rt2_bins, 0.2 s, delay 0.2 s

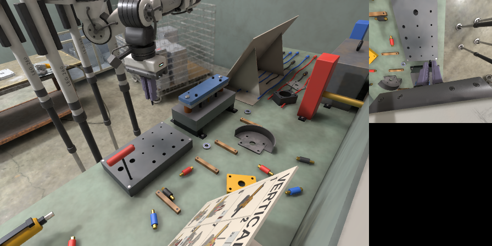R 605 -184 1030, 0 1 -100, -100 8 0, 9. Base. Camera 966 -596 1343, -41 67 -62, 87 48 -5

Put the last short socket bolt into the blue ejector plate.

0 135 147 129 128 128 155 254 128 128 128
